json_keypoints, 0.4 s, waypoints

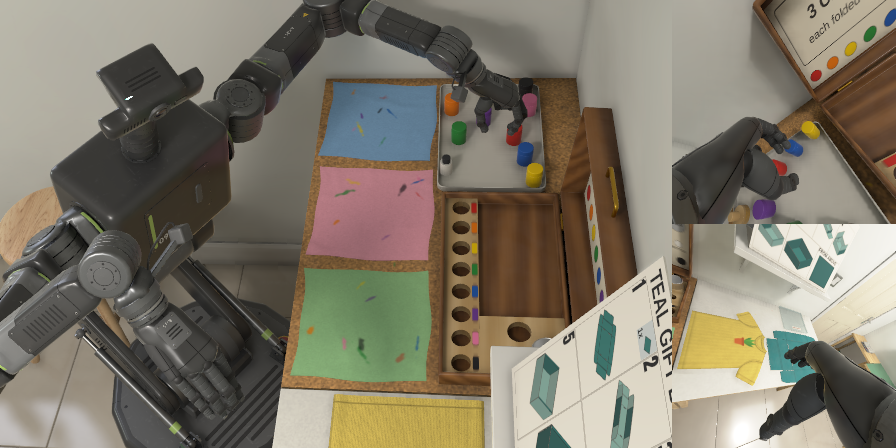R 476 -256 362, 0 0 -100, 100 0 0, 96, tips 15 -12 123, 21 106 124, 4 106 125, -13 107 122, -28 104 102. L 418 605 124, 0 0 -100, -82 -58 0, 38, tips 15 -20 124, 24 -73 125, 6 -73 126, -10 -40 66, -22 -39 60. Base. Camera 1087 -566 1433, -46 45 -77, 77 64 -8
{"right": {"points": [476.5, -255.6, 481.8, 418.1, -255.5, 362.0, 534.1, -255.5, 361.6], "thumb": [14.9, -12.0, 123.1], "index": [21.1, 105.6, 124.2], "middle": [3.9, 106.3, 125.3], "ring": [-12.6, 106.7, 121.6], "little": [-28.1, 104.4, 102.2]}, "left": {"points": [417.8, 605.3, 244.5, 394.4, 588.2, 124.5, 441.5, 621.6, 124.5], "thumb": [15.0, -20.4, 124.4], "index": [23.8, -72.7, 125.4], "middle": [6.5, -73.4, 125.6], "ring": [-10.0, -40.1, 66.4], "little": [-21.6, -38.9, 60.0]}, "base": [0.0, 0.0, 0.000]}

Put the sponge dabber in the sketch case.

{"right": {"points": [476.1, -255.6, 481.9, 417.8, -255.5, 362.1, 533.8, -255.5, 361.8]}, "left": {"points": [322.8, 726.1, 244.4, 300.4, 707.4, 124.5, 345.8, 743.1, 124.3], "thumb": [15.1, -20.5, 125.0], "index": [23.8, -72.8, 125.4], "ring": [-10.0, -40.1, 66.5], "little": [-21.4, -38.9, 60.1]}, "base": [0.0, -0.1, 0.000]}
